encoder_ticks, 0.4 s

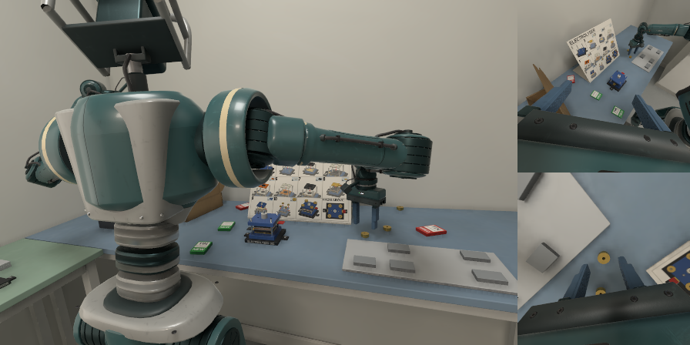R joints 65 63 -76 81 -99 79 -132, 483 -425 52, 0 1 -100, 50 86 1, 52. L joints 35 69 18 133 -65 85 -5, 330 230 428, 48 -67 -56, -85 -51 -12, 110. Torso joints 487. Base. Camera -403 -414 419, 91 36 -20, 35 -93 -8
2785,2765,1179,2968,919,2946,541,52,2442,2832,2258,3559,1305,3016,1996,110,487,0,0,2048

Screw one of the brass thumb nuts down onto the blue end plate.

2777,2760,1176,2964,913,2937,544,52,2443,2832,2257,3559,1305,3016,1996,110,487,0,0,2048
